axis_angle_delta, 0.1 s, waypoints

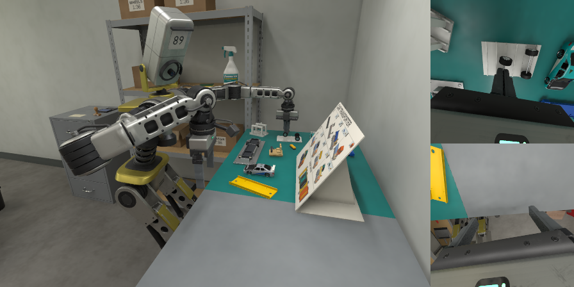R 302 -355 969, 0 0 -100, 0 -100 0, 110. L 576 375 849, 1 0 -100, 97 -23 1, 1. Base. Camera 460 -941 1294, -20 91 -37, 98 20 -4

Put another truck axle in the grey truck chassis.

right position: 0.0 0.0 0.0
left position: -1.9 -1.1 0.5; rotation: 0.00 0.02 -1.00 9.2; gripper: 0.0
base: 0.0 0.0 0.0
